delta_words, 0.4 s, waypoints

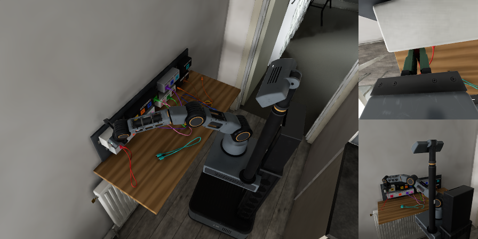R -330 1024 714, -36 90 23, 53 0 85, 11. Base. Camera 2099, 0 76 65, 100 0 0

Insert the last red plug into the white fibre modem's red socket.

R left 6 away 5 tipleft 1 close 11 B500500500
